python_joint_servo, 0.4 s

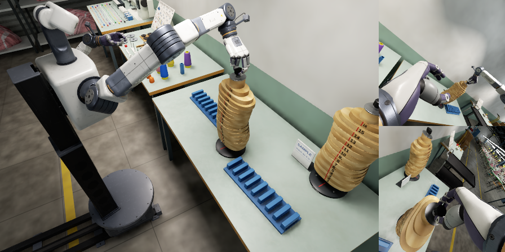R joints -42 146 34 66 100 -102 110, 587 -460 493, 0 0 -100, -21 -98 0, 26, tips 15 26 124, 24 67 125, 6 68 125, -10 43 56, -22 41 51. L joints -14 48 36 130 123 -50 43, 396 252 476, 0 -100 1, -100 0 -8, 44, tips 15 -17 125, 23 -76 126, 6 -77 125, -10 -40 66, -21 -39 59. Torso joints 685. Base. Camera -110 -998 998, 44 58 -69, 76 -65 -6
right.servo_j([-0.740, 2.555, 0.596, 1.144, 1.744, -1.774, 1.926])
right.gripper.move(0.026)
right.move_thumb(0.015, 0.026, 0.124)
right.move_index(0.024, 0.067, 0.125)
right.move_middle(0.006, 0.068, 0.125)
right.move_ring(-0.010, 0.043, 0.056)
right.move_little(-0.022, 0.041, 0.051)
left.servo_j([-0.252, 0.841, 0.631, 2.265, 2.146, -0.870, 0.742])
left.gripper.move(0.044)
left.move_thumb(0.015, -0.017, 0.125)
left.move_index(0.023, -0.076, 0.126)
left.move_middle(0.006, -0.077, 0.125)
left.move_ring(-0.010, -0.040, 0.066)
left.move_little(-0.021, -0.039, 0.059)
torso.move(0.685)
base.move(0.000, 0.000, 0.000)

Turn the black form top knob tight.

right.servo_j([-0.738, 2.554, 0.595, 1.146, 1.743, -1.774, 1.925])
right.gripper.move(0.033)
right.move_thumb(0.015, 0.022, 0.124)
right.move_index(0.024, 0.071, 0.125)
right.move_middle(0.006, 0.072, 0.125)
right.move_little(-0.021, 0.041, 0.051)
left.gripper.move(0.045)
left.move_thumb(0.014, -0.017, 0.125)
